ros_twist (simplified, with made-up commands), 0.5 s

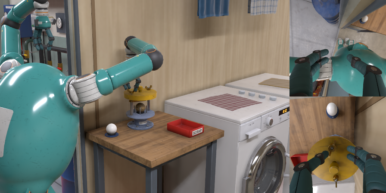R 536 -102 221, 1 2 -100, 22 98 3, 46, tips 0 -32 145, 12 31 147, -12 31 147. L 201 158 450, 0 0 -100, 0 -100 0, 46, tips 0 32 145, 12 -31 147, -12 -31 147. Base. Camera -941 -1218 672, 79 55 -26, 57 -82 0

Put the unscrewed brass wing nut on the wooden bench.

right_twist: {linear: {x: 0.004, y: -0.015, z: -0.005}, angular: {x: -0.01, y: 0.00, z: 0.01}}
right_gripper: {position: 0.046}
right_thumb: {thumb_x: 0.000, thumb_y: 0.000, thumb_z: 0.000}
right_index: {index_x: 0.000, index_y: 0.000, index_z: 0.000}
right_middle: {middle_x: 0.000, middle_y: 0.000, middle_z: 0.000}
left_twist: {linear: {x: 0.000, y: 0.000, z: 0.000}, angular: {x: 0.00, y: 0.00, z: 0.00}}
left_gripper: {position: 0.046}
left_thumb: {thumb_x: 0.000, thumb_y: 0.000, thumb_z: 0.000}
left_index: {index_x: 0.000, index_y: 0.000, index_z: 0.000}
left_middle: {middle_x: 0.000, middle_y: 0.000, middle_z: 0.000}
cmd_vel: {linear: {x: 0.000, y: 0.000}, angular: {z: 0.000}}
